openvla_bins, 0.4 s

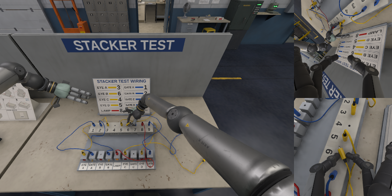R -131 182 838, -55 73 40, -36 -64 68, 14, tips 0 -17 145, 23 102 129, 0 15 147, -23 102 129. L -362 -4 674, 72 31 62, -62 -9 78, 23, tips 0 21 145, 23 -102 129, 0 -19 147, -23 -99 133. Base. Head 0 45. Camera 790, 0 -70 -71

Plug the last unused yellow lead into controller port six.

128 128 128 128 128 128 1 128 138 122 128 124 131 128 111 119 128 124 131 128 128 128 128 128 128 46 128 128 128 128 128 128 128 128 128 128 128 128 128 128 128 128 128
